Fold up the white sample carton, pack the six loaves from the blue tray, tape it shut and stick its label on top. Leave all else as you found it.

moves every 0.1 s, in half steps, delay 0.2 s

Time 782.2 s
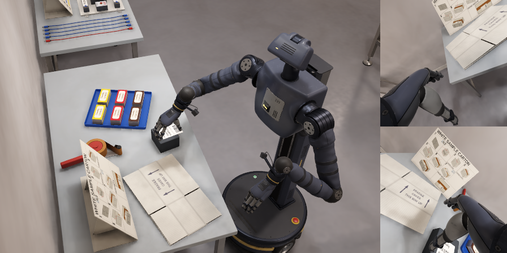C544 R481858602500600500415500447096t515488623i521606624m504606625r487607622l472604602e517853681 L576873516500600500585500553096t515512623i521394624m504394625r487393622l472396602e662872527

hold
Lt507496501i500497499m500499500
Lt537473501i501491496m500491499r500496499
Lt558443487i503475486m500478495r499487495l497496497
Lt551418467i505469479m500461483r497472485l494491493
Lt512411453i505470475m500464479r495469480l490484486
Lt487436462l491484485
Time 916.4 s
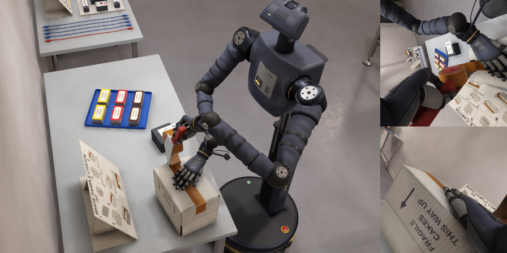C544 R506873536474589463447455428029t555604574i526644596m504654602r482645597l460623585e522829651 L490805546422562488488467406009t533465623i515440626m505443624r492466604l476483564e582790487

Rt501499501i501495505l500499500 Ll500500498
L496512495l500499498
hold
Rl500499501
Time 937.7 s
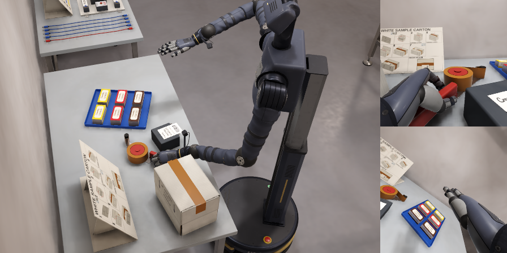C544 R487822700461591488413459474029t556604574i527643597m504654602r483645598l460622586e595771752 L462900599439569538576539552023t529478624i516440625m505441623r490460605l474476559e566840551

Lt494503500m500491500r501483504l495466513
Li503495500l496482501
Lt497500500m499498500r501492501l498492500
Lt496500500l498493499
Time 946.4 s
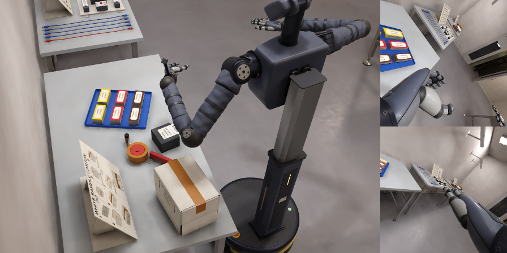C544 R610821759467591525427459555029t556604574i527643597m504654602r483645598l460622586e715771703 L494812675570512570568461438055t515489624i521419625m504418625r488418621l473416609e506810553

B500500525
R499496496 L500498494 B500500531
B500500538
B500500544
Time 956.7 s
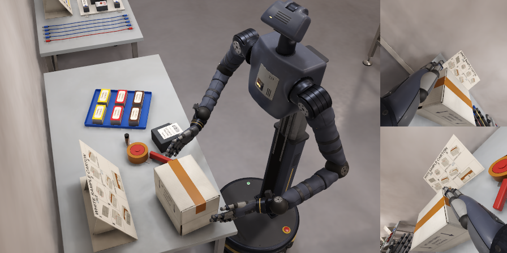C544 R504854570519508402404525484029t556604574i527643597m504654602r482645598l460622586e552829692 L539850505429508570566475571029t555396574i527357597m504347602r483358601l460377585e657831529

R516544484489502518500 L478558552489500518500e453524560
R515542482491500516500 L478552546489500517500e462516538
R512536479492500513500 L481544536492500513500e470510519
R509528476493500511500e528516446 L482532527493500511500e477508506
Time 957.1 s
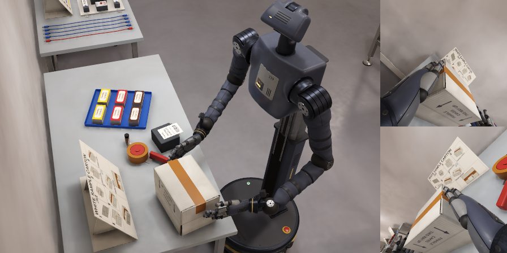C544 R508863567517503401402511484029t556604574i527643597m504654602r482645598l460622586e565836682 L534863517428503570569489571029t555396574i527357597m504347602r483358601l460377585e648838545

R509516476e520512459 L486518522496500506500e488504502
R508506480499500503500e509506478 L489506517r499497496e497500499
R506500487 L492500513500500500500r499498498e502498495
R507500489 L494500513r499498497e504498492
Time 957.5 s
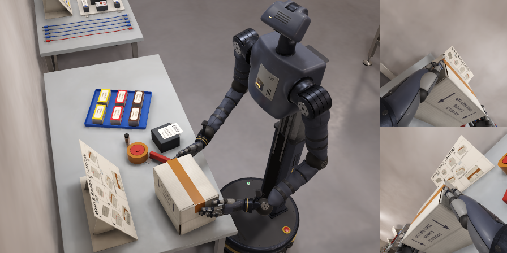C544 R510868563517501401402504483029t556604574i527643597m504654602r482645598l460622586e571839671 L531868522428501570570496572029t555396574i527357597m504347602r483357601l460377585e642839548

Ri500500501 Li500499500m500501501r499499498e502500495
Ri500500501 Lr498499498
R502498495500498500500i500499502 Li500501502m500502503
Rm500497504
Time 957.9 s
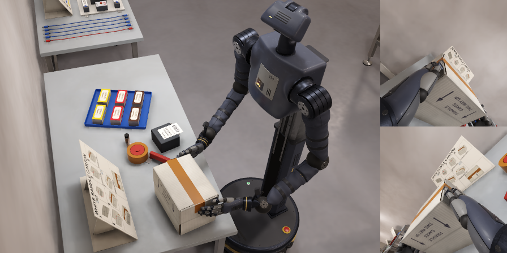C544 R510869561516501401401503484032t556604574i527645595m504656599r483646596l460622586e572840669 L530869524427501569569497573031t555396574i527355595m504345600r483355597l460377585e643839547

R502496495i500497503m500496504r500498502 L498498505
R500488494502496495500m500495506 L495490504502504495500m500503504r498500498
R497478492505496490500r500497503 L492478501507504489500r498499497
R492460488508496480500m500495506 L487460498511504483500m501504504r498499496
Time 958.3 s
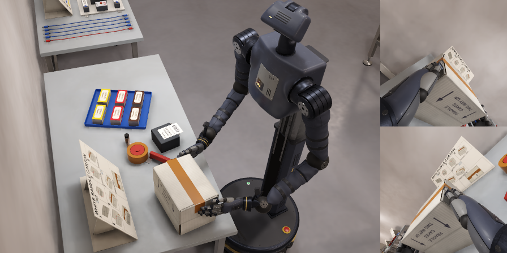C544 R510868561515501401401503485031t556604574i527645596m504656599r482646596l460622586e573840669 L530868523427502569568496573031t555396574i527355596m504345600r483355597l460377585e643839547

R489444487512496475500 L484446497513504477500m501504504r498498495
R489442485512496473500i500498502m501495505r500498503 L482444498514504474500r499498494
R489450485512496475500m501495505r500498503 L480450498515504476500i500502502r501500500e520430335
R489458487511496477500i500498502 L474452505514506480500i500503502m501505506r501500501
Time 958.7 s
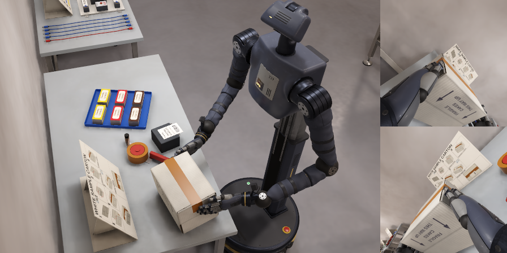C544 R507860560516507401403519486030t556604574i527644596m504655601r482645597l460622586e564838677 L527860522428507569567481572031t555396574i527355595m504345600r481353594l460377585e650836536

R492468488508496480500i500498503m501494506r500498502 L473460513512510485500
R496480489505496484500r500498501 L487476505510506486500i500504504r501502504l500501501
R500482487504494486500m501494507 L497484499508504487500i500503503m501507509r501503505l500501501
R500480487504494486500m501494507r501497503 L497480497508504487500m501508509r501504505
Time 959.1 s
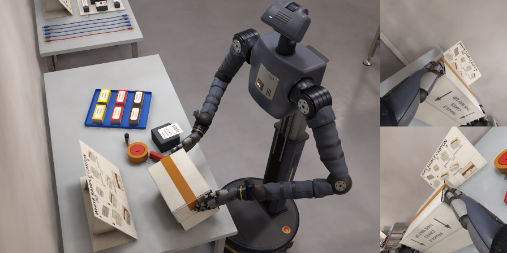C544 R504853558516512402406533489031t556604574i526644596m504655600r482646597l460622586e549833682 L523853521429510570564468569032t555396574i527355594m504343598r481352593l460377584e649818501

R496480489506494485500r501497504 L490478501508504487500i500503504m501507508r501503504
R492478488506494481500i500499501m501494507 L483476499511504483500i500503504m501506507
R485476486509496478500 L477474500514506478500i500504505m501507508r501502503
R484478484511496475500r500498502e420464489 L474474498515506476500m501507507
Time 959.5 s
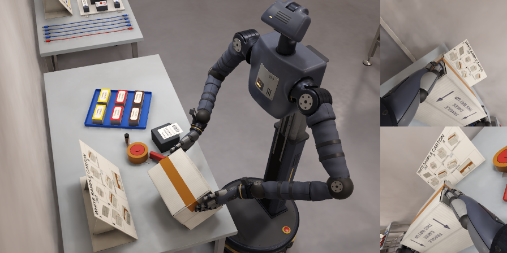C544 R502849557518515403411544491029t556604574i527643598m504654601r482644598l460622586e540830682 L523850519430515570558456568030t555396574i527356596m504346601r482355597l460378585e639799482

R486480484510494473500 L475478496516506478500m500508507r500501501
R486484484510494473500 L477482500516506478500
R486486484511496475500r500499502 L477482501516506478500
R485488482512496473500m501493507 L474484498517506475500r500501501
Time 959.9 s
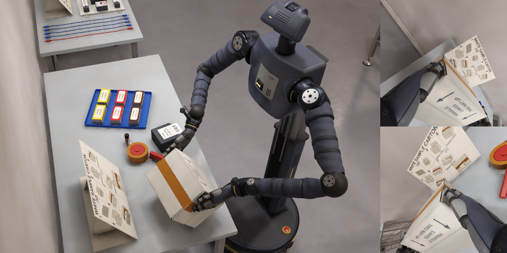C544 R498846555520520404420560496030t556604574i527643597m504654601r482644598l460622586e526824680 L518846516433520572550440563029t555396574i527358598m505347602r483355598l460378585e628784473

R482490479511496471500 L471490495518504473500m500506506
R478494478512496468500r500497503 L468494492518504471500i499502503
R475500477514496466500r501496504 L465498491519504470500m500505507
R475504477513496464500 L465502489521504468500i499501502
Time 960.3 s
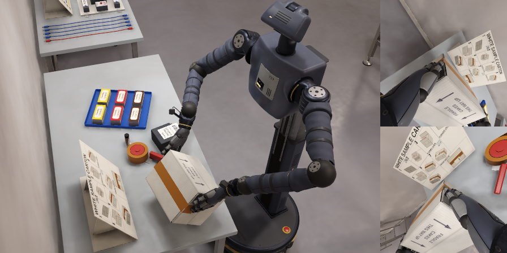C544 R493844552524526407433574503030t556604574i527643597m504654601r482645598l460622586e515819675 L514845514438525574536426556029t555396574i527358598m504347602r482355598l460378585e612766470

R477508476513496464500r500499500 L467510490521504468500i500501501m501507508
R477514476513496464500r500499500e468478450 L465516491521504468500i500501501m501505506
R475522477514496466500i500499500 L466522493523504467500i500502502m501506507
R475532477514498466500m501493507r500499501 L466530493523502467500i500501501m500506506
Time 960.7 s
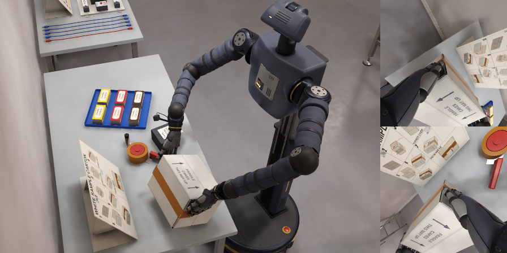C544 R487846548532530410453587513029t556604574i527643597m505653602r483644598l460622586e507814667 L507847509445530578517413546030t555396574i527357598m504346602r482355598l460378585e595754474

R478538478515498463500r500500501e496500463 L466538493521502468500m500507507e451552523
R480542477514498466500e492496433 L468544494519502470500m500506506e453566524
R482542479511498469500i500500501m500493508r500499502 L473544494519502475500r500501500e457568529
R490532482507498477500i500501500 L478532499517500482500i500499499r500499499e467558526
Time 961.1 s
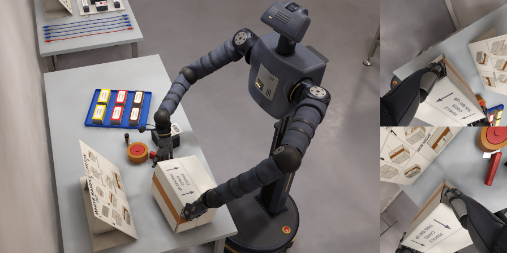C544 R481853545538532413472593522029t556604574i527643597m505654601r483645597l460622586e503811655 L501853506452533581498407536029t555396574i527357598m505347603r482356598l460378585e583759479

R496520489503500484500i500500501 L487522505513500487500m500505504e483546518
R501508491499500492500i500498502m500492509r499499501 Lm500505504
L498502511m500504503
R509500495497500497500i500499500 Lm500503502
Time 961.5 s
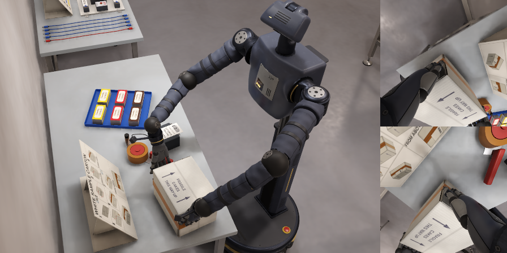C544 R477860543544533416487594530030t556604574i527644596m505654601r483645597l460622586e502810644 L498860504458533584483406528029t555396574i527357597m505348604r482355597l460378585e576770484

Rr499499501 Lm500502501
Ri499500501m499493507 Lm499501500
R505498496i499500500m499494507 Lm499500498
R501498502 L497498503m499500497
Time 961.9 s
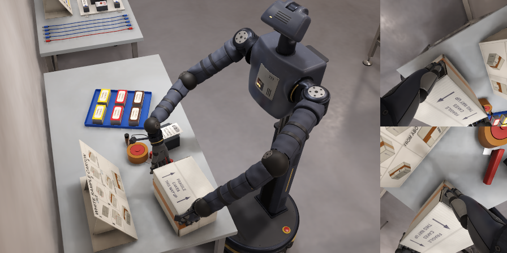C544 R477860543544534417487594531029t556604574i527643597m505654602r482645598l460622586e502810643 L498861504458533584482406528029t555396574i527357597m505348603r482355597l460378585e576770484

R494500508 L500500494m500499497
R488502521494502500500m499490509r501500500 L503500484502500506500m500499496e516514492
R489502529492502507500m499496503r501501499 L511502482498500511500m500499496e532512483
R504504530486500522500m500502497 L525506492491500522500m500502502e557510468
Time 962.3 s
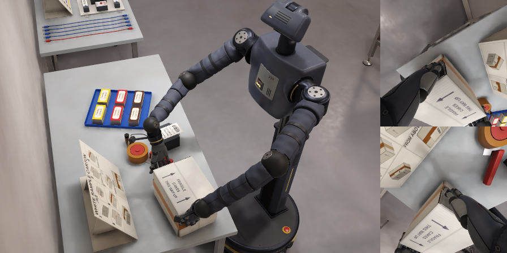C544 R477860544544533416488594530028t556604574i526643597m504651605r482644598l460622586e502810644 L497860503458532585483405528030t555396574i527356597m504346600r482355597l460378585e576771484

R522506528483500536500m500507493 L535508505483500536500m500502504e585510458
R534508526479500543500m501507493 L541508516479500543500e598520460
R540508524476500546500i501501500 L542506517478500548500m500502504e595528470
R540512524474500547500 L542508517476500548500m500500501e592534479
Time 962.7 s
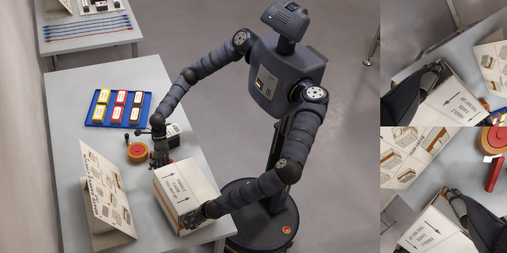C544 R478862550538531413470593520028t556604574i526643597m504650605r483645598l460622586e504813655 L502862502452531582502407536030t555396574i527357597m504347601r482355597l460378585e587774478

R537512523475500544500 L540510518476498546500m500499500
R532512519478500541500 L533512516479498543500
R528514514479500537500 L526514514483500537500
R525516511482502534500 L523518513484500533500m500500499
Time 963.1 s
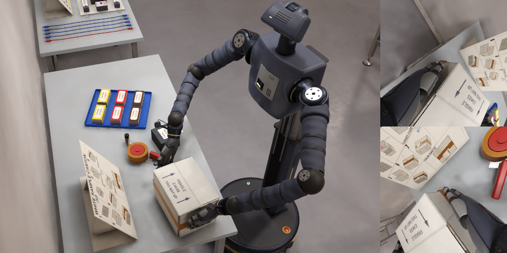C544 R485863554529527408443582506030t556604574i527644597m505653602r483645598l460622586e513818671 L510863505443527578529418550030t555396574i527357597m504347602r482355597l460378585e606780474

R521518506484502529500 L518518511485500530500m500499498
R516518503486500526500 L514520510486500528500m500500499
R512522504486500526500 L511520509488498527500
R515524506486500526500 L510522511488498527500m500501501
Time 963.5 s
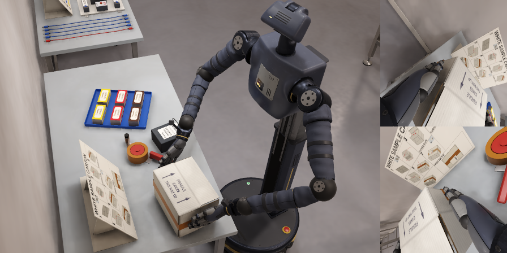C544 R490866556523522405424565496030t556604574i527644597m505653602r483645598l460622586e525826677 L514866508438522575548435559030t555396574i527357597m504346602r482355597l460378585e623797479

R516524505486502528500 L513522508486498528500
R516522505484502529500 L514522510487498530500
R518526504481500532500 L516526509484498533500
R520532504479500539500 L518534511480498541500
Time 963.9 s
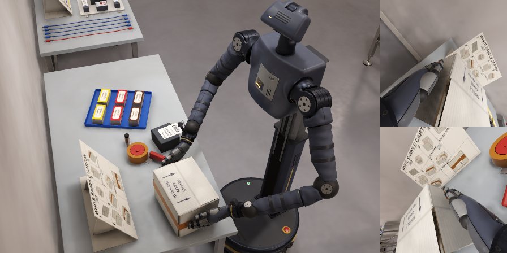C544 R493871557519516403413548490030t556604574i527644597m505653602r483645598l460622586e537832676 L516870510434516573560452564030t555396574i527357597m504347602r482355597l460378585e635819496

R522534503479502539500 L515534514480498541500
R521526499483502531500 L511526520484498533500
R516516492490502520500 L502514518490498520500
R513506483 L494508519497500510500
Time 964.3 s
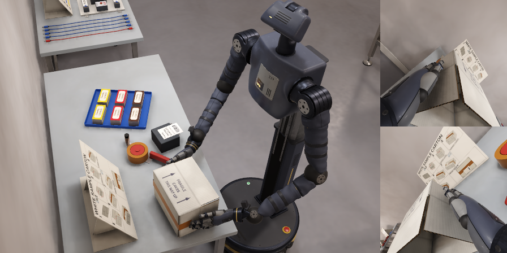C544 R497877558516506401403518485030t556604574i527644597m505653602r483645598l460622586e551838670 L520877513430506571569482570030t555396574i527357597m504347602r482355597l460378585e636837525

R509500482 L491500516
R506500487 L492498513
R506500492i500501499 L495498510
L496498508i500501501r499500500
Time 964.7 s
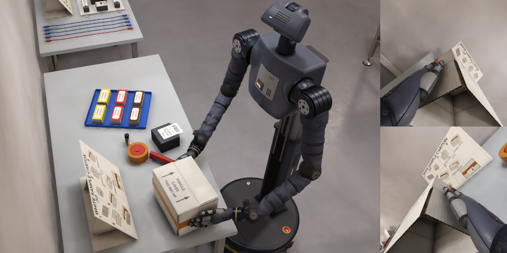C544 R500878555515504401402511486031t556604574i527644596m505655600r483646597l460622586e556840664 L519879516429504570570488571031t555396574i527356596m504345600r482355597l460378585e632839533

Ri499500499m499498503 Lr500501500
R502500495i499499501m499497503
Ri499498502m499496504r499498502 Li500502502m501502503r500501501
Rm499496504 Li500503503m501503504r500501502
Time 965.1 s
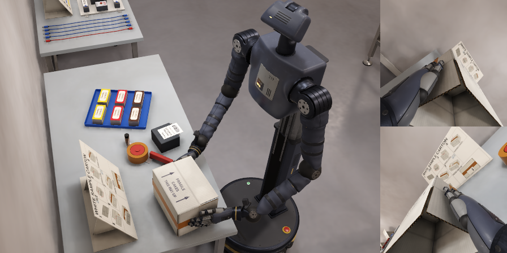C544 R500878554514504401402511486032t556604574i527645595m505656599r483647596l460622586e557840664 L519879517428504570569488571031t555396574i527355595m504345599r482354596l460378585e632840534

R504496494501496496500i500499500m499496504r499497503 L496494506501504497500
R504488494501496491500i500500499 L495486504504504492500i500503504m500505506r500502503
R502474493506496485500i500500499m500496504 L495474504506504487500e527482455
R501460491511496477500i500500498m500496505r500498502 L492460503512504479500m500505506r500502502e536468425
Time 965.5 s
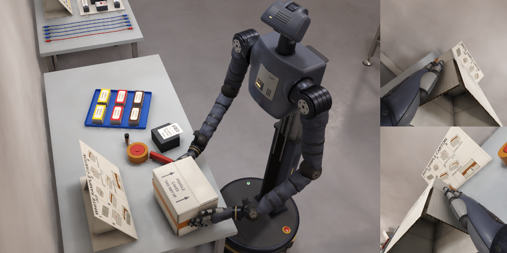C544 R500878554514505401402513487030t556604574i526643597m504654600r482645597l460622586e557840664 L519878517428505570569487572031t555396574i527355595m504344599r482354596l460378585e633839534

R501450489513496470500i501500498r501498502 L491450503516504473500i501504504m501505506r500502502e535450391
R498448488514496468500i501501497 L489446504518506471500m501505506
R498454488514496468500i501502496r501498503 L489454506516506471500
R500466487512494473500i501502495e435478520 L491466505514506474500
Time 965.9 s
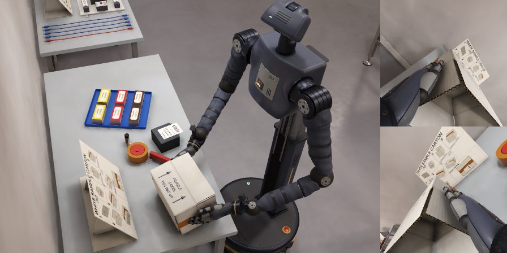C544 R499872554514510401404527489030t556604574i526643598m504654601r482645597l460622586e554839670 L518872516429509570565472570031t555396574i526356596m504345600r482355597l460378585e640833519

R502474489509494476500i501503494e435478514 L491472505514506478500i500503504
R501476489507494477500i501503494m501494506 L492476507514506480500i500504504
R501478489509494476500i500500501m501494507r501497503 L493478504514504478500i500503504r500502502
R501480489509496478500i500498503m501493508 L493480504514504478500
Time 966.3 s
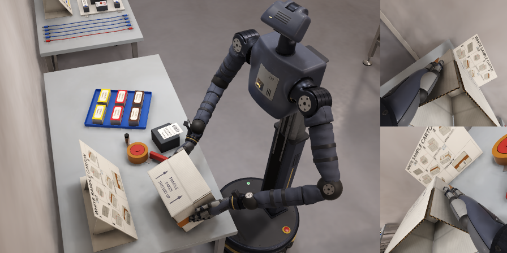C544 R497864553517517403413548493031t556604574i527646593m504655600r482646596l460622586e544835674 L516864515432516571558452566030t555396574i527356597m505345601r482355597l460378585e636813491

R500480487509496476500i500497504r502496504 L492482501514504478500
R497482486509496471500i500498503m501493508 L490484501516506473500
R495480487511494469500i500499502r501496505 L487482500518506471500m500505505
R495484487512494466500m501492508e437472483 L485484501519504470500i500502503
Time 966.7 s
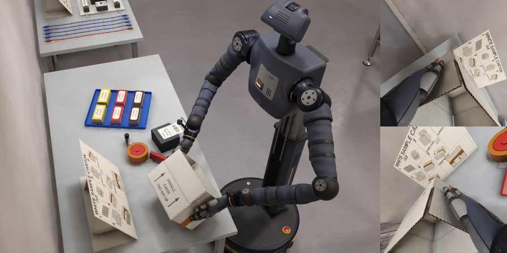C544 R496861552520522405422563498031t556604574i527644595m504655600r482645596l460622586e536832674 L516861514435521573548438562030t555396574i527357597m505346601r482355597l460378585e624794477

R495488485514496466500e442472478 L485490501521504468500i500502502
R495492485513496464500m500492508 L485492499521504468500i500503503m500507507
R494496483513496464500m500493508 L485496499521504468500i499505504e437448507
R494500483513496464500m500492509 L487502498521504468500i500503503e444466510
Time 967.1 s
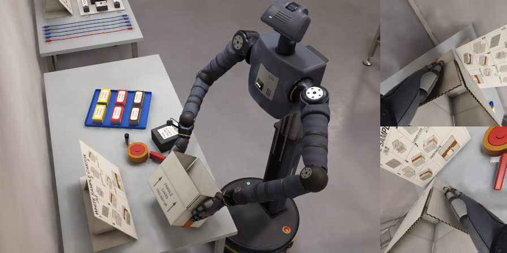C544 R494859551526528408438578507030t556604574i527644596m505654601r483645597l460622586e524827670 L513859512440527576532421553030t555396574i527356597m505346601r482355597l460378585e608775472

R494504483513496464500r501496504 L487506498520504466500e451486512
R494510483513498464500 L483510499521502468500i500503503m500507507e460502514
R494514483511498465500 L483516499521502468500i500502503e463520515
R494520483511498465500 L485524499523502467500m500507508e466534518
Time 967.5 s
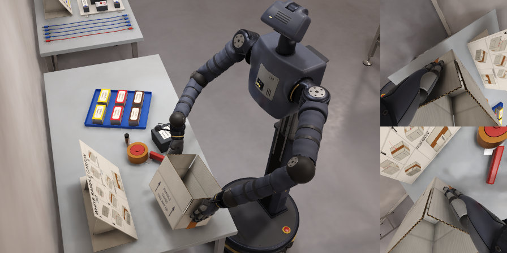C544 R491861549533532411459590517030t556604574i527644596m504654602r483644598l460622586e516824663 L511860510448531580511410542030t555396574i527357597m505346601r482355598l460378585e595766474

R494528483511498465500 L485530501523502467500m500508508e467546522
R494530483511498465500 L485534501519500470500i499502502m500508508e464554525
R497534484511498469500r500497503 L488536502519500475500i499502501m500507508r500501502e469556527
R497524486507500477500 L489528504517500482500m500507508e475550525
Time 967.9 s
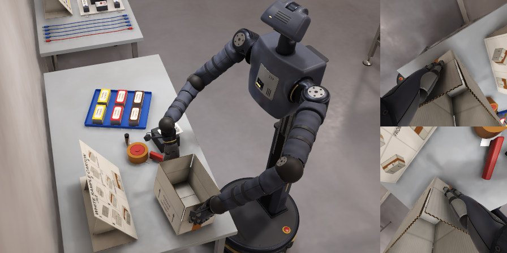C544 R489866547541533415482594528030t556604574i527644596m504654602r483644598l460622586e512821653 L509866509456533584488406531030t555396574i527356597m505347602r482356598l460378585e587770478

R501514489503500484500 L491516505513498489500i499503502e483536518
R506504492499500490500 L496506508509498495500i499503504r500501500e492524509
Rr500497503 Li500503504r500500499
Lr500501500
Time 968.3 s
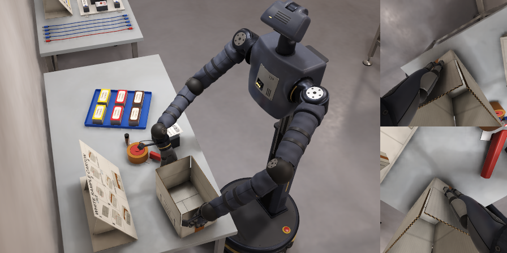C544 R487871546546534418494593535029t556604574i527644597m505653602r483644598l460622586e510819644 L507871507461533586475406525029t555396574i526358597m505347602r482355598l460378585e581779483

Rm499493507r499497503 Li500502502m499507507
R508500493 L499504509i499501502r500499500
R506500498 L501502504r500499500
R502498506r499498503 L506500498i499501501
R498494518493502498500m499494506 L514498487506498504500i500503503m499506506r500500499e528516488
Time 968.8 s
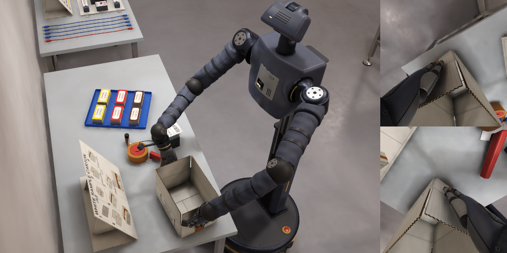C544 R487871546546534418494593536029t556604574i527644597m505653603r483643599l460622586e510819644 L507871507461534586475407525029t555396574i527357598m505347603r483356598l460378585e581779483

R494486532492502503500m499495504 L523490475503498508500m499505505r500501500e548512479
R498468543489500512500r500502497 L535468471495498516500i501498498m499503503e572494463
R509448550484500522500m500504496r500503496 L545446476489500525500i501497497m500496496e596472454
R520426552481500532500m500505495 L552424484484500535500i500497497m501494494e619454453
